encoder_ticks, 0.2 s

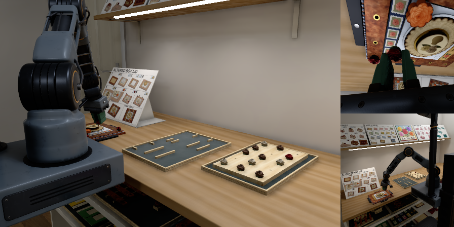R joints -53 43 96 -18 28 45, 398 411 874, 26 11 -96, -40 92 0, 17. Torso joints 518. Base. Camera -180 -663 1165, 66 71 -22, 73 -68 -1
1440,2536,3145,1845,2364,2557,17,518,0,0,2048

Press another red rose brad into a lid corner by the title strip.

1383,2585,3050,1861,2414,2571,13,518,0,0,2048
